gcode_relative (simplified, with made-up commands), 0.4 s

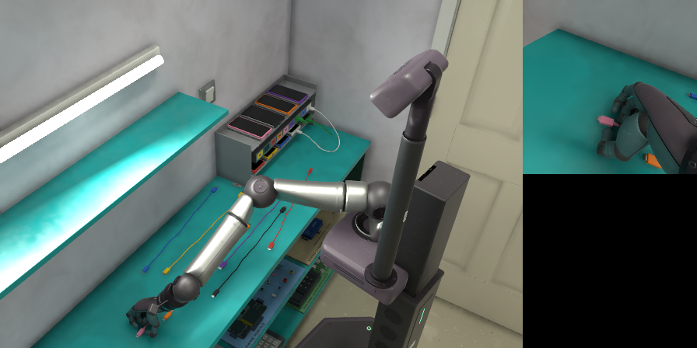R 418 649 802, -7 38 -92, 98 19 0, 16, tips 17 25 106, 17 68 107, 6 44 73, -10 41 65, -21 39 59. Base. Camera -439 1069 2165, 52 -57 -64, -73 -68 1

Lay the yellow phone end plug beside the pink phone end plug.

G91 G1 X0.0 Y0.2 Z34.6 A-0.1 B0.1 C0.0 S14.3
M100 (thumb) -0.2 -2.0 1.1
M100 (index) -1.0 3.2 1.6
M100 (middle) -0.2 -0.1 0.9
M100 (ring) 0.1 -0.1 0.8
M100 (little) 0.0 -0.2 1.1
